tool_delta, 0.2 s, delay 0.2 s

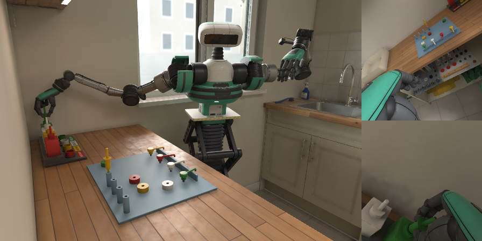R -660 282 1159, -11 99 -1, -87 -10 -49, 9, tips 14 35 124, 24 59 125, 6 59 125, -10 43 56, -22 42 51. L 491 101 1144, 0 100 0, 75 0 66, 96, tips 15 12 123, 21 -106 124, 4 -106 125, -13 -107 122, -28 -104 102. Base. Camera 438, 0 26 97, 100 0 0

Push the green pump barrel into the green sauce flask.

R501498520500500500491t501512496i499493498m501494497r500500500l500500500 L500500500 B500500500
